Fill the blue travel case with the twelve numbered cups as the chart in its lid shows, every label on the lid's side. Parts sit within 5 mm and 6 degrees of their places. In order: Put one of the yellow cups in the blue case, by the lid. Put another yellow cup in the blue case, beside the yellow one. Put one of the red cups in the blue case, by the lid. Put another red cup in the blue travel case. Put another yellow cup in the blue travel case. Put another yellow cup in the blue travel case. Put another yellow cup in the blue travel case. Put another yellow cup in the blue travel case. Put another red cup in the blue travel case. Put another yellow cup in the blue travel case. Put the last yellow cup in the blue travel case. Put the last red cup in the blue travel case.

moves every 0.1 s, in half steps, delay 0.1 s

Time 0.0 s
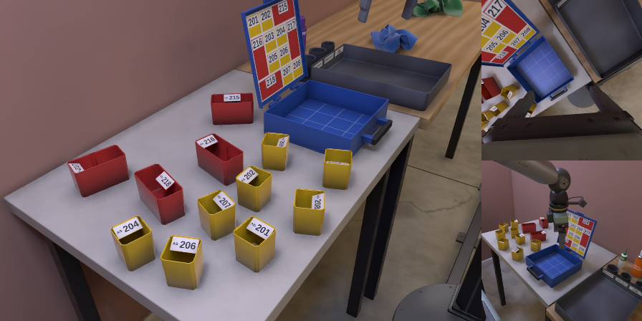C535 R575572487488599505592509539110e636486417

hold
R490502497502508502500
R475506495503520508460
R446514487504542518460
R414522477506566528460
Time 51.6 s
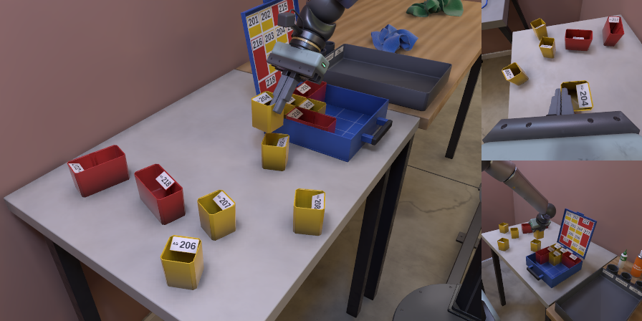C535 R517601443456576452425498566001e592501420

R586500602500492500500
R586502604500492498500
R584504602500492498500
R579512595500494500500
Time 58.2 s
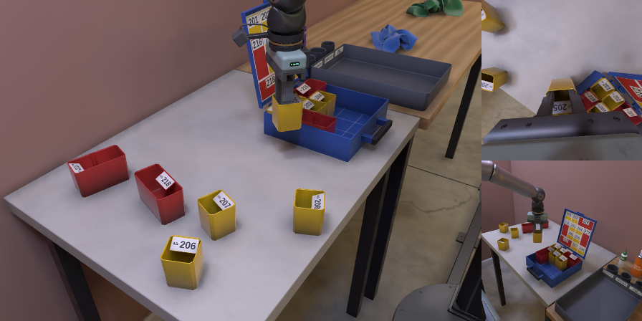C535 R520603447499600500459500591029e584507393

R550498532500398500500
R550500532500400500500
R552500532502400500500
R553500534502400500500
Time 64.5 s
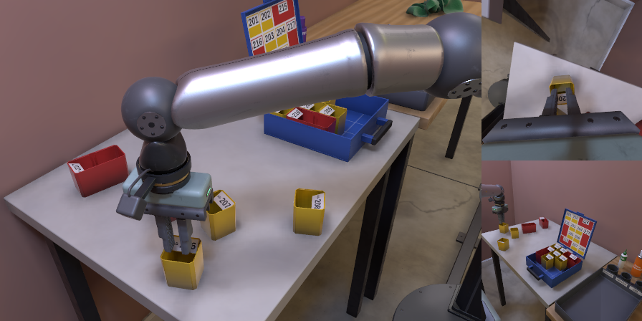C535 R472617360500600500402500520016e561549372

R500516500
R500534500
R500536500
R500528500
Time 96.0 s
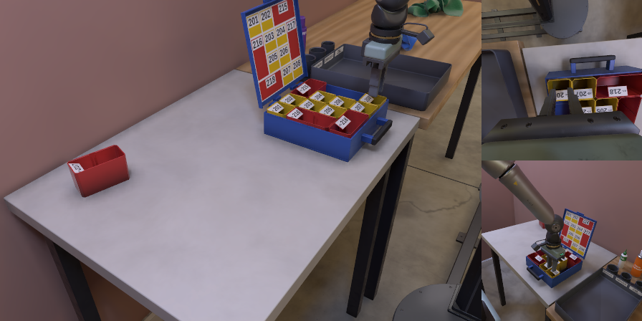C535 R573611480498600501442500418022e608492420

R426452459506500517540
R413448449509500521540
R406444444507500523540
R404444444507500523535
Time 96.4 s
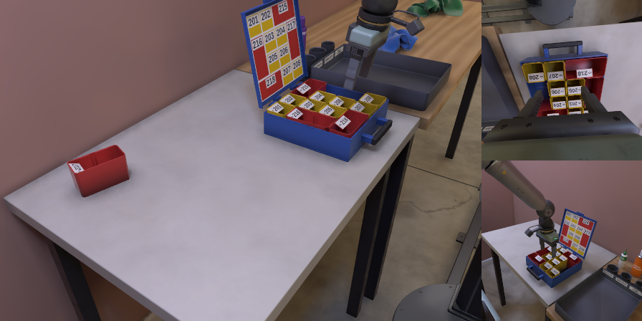C535 R555599470483598507442495418103e617489414

R402444444509500523500
R402446444509500523500
R409456451507500521500
R418468458507500519500
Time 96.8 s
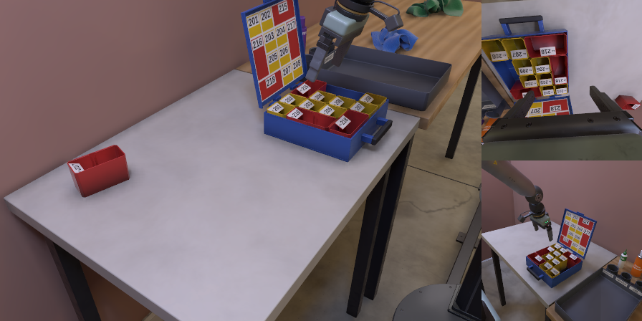C535 R534588458467594513443491418110e621488411

R440482469504500514500
R465492482501500508500
R485496496
hold
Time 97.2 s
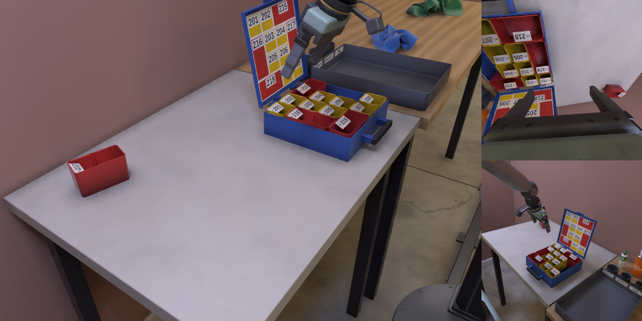C535 R525585454461591515444489418110e619488409

hold
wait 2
R500500498
B500500499
R499500496502498500500 B500500498
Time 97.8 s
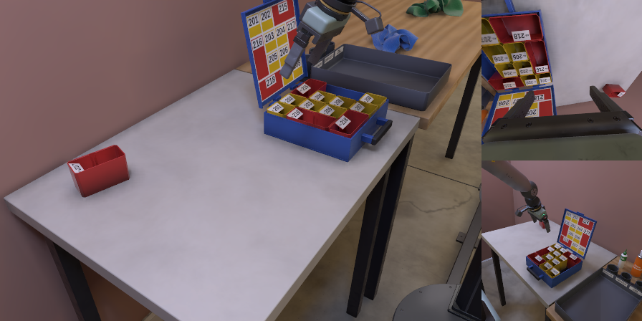C535 R525585453461591515444489418110e619488409

R499500494 B500500497
R499500494500498500500 B500500496
R497500492 B500500495
R497500490500498500500 B500500494
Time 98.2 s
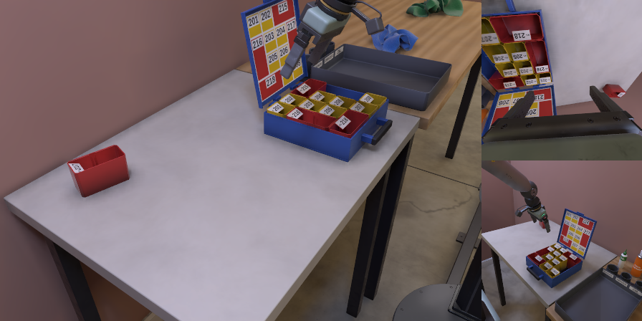C535 R525585454461591515444489418110e619488409

R496502486500496500500 B500500494
R496502486 B500500493
R496500484500496500500 B500500491
R496498482500496500500 B500500490
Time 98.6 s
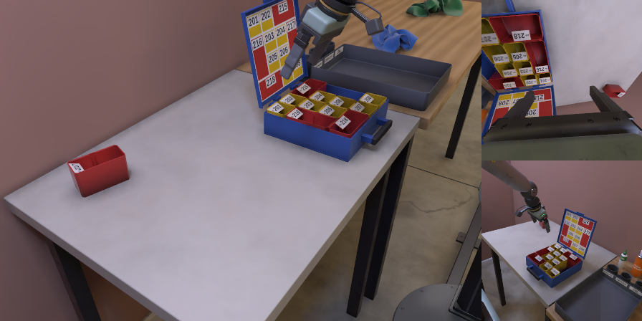C535 R525586453461591515444489418110e619488409

R496500482500496500500 B500500490
R493500481500496500500 B500500489
R493500479500496500500 B500500488
R493500477500494500500 B500500487
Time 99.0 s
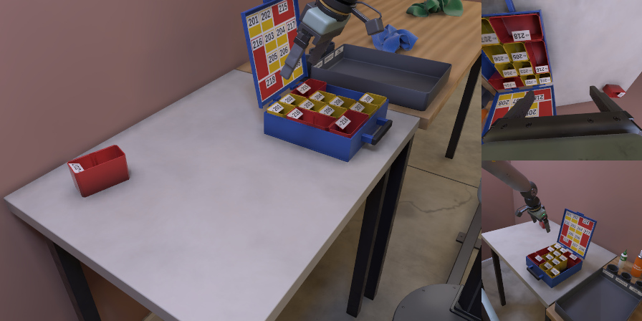C535 R525586453461591515444489418110e619488410

R493500477500494500500 B500500486
R493500477500494500500 B500500486
R492500473500494500500 B500500485
R492500471500494500500 B500500484
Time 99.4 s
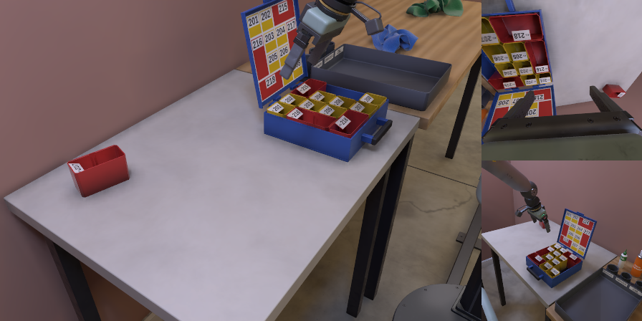C535 R525586453461591515444489418110e619488410

R492500471500492500500 B500500483
R492500471500492500500 B500500482
R492498469500494500500 B500500482
R491500465500492500500 B500500481
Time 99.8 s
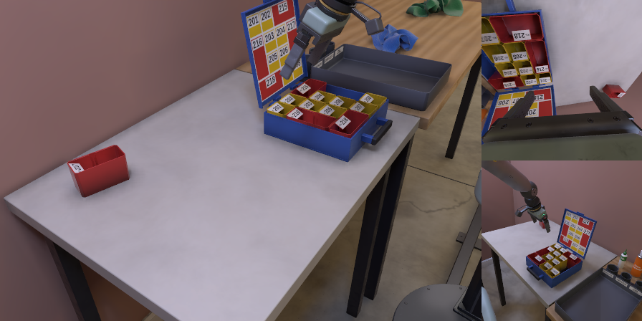C535 R525585453461591515444490418110e619488411

R491500465500492500500 B500500481
R489500465500492500500 B500500480
R489500463500492500500 B500500479
R491500463498492500500 B500500479
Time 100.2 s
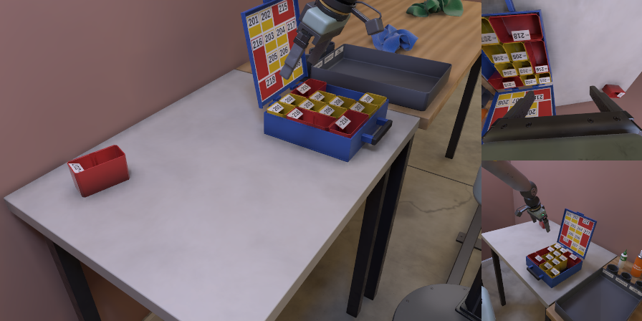C535 R525585453461591515444490418110e620488412

R491500463498492500500 B500500479
R491500461500490500500 B500500478
R489500461500490500500 B500500477
R489500461500490500500 B500500477
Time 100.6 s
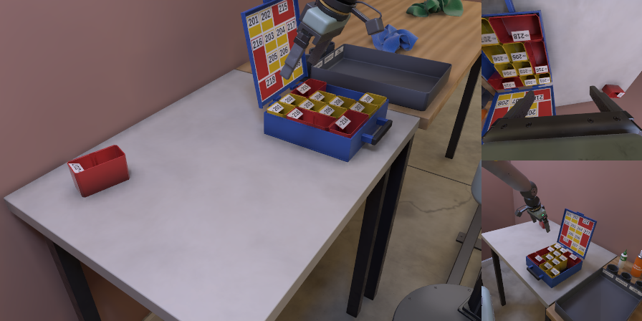C535 R525585453461591514445489417110e620487413

R489500459500490500500 B500500477
R488500457500492500500 B500500476
R488500457500492500500 B500500476
R489500459500490500500 B500500476
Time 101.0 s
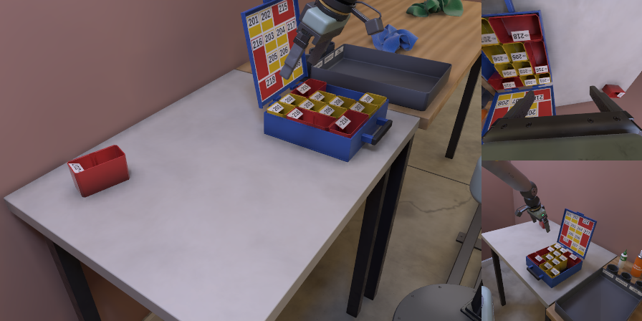C535 R525586453461591515444489418110e620487413

R489500459500490500500 B500500476
R488500457500490500500 B500500475
R488500455500490500500 B500500475
R490500457500490500500 B500500475
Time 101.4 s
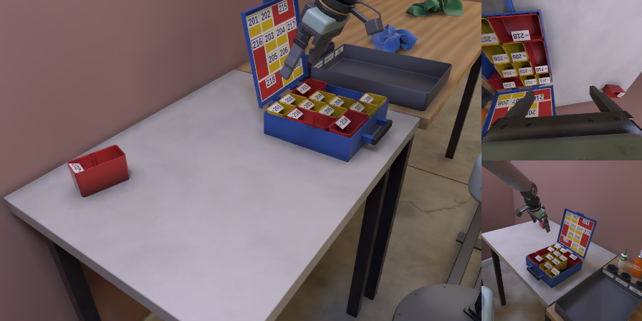C535 R525586453461591515444489418110e621487414

R490500457500490500500 B500500475
R488500455500490500500 B500500475
R488500457500490500500 B500500476
R488500457500490500500 B500500476
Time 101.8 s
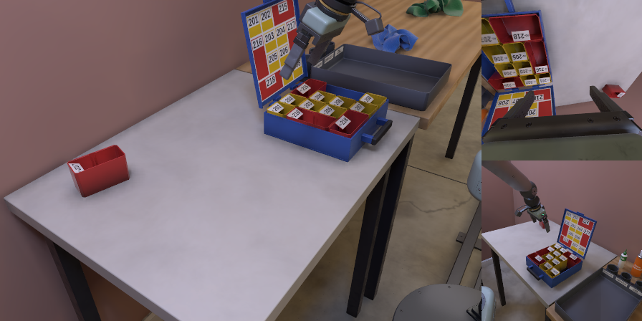C535 R525585453461591515444490418110e621487415

R488500457500490500500 B500500475
R488500457500490500500 B500500475
R488500457498490500500 B500500476
R490500457498490500500 B500500476
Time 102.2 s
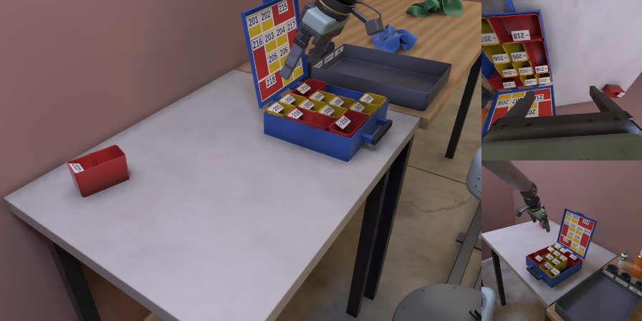C535 R525585453461591515444489418110e621487416

R490500457500490500500 B500500476
R489500459500490500500 B500500476
R489500459500490500500 B500500476
R489500459500490500500 B500500477
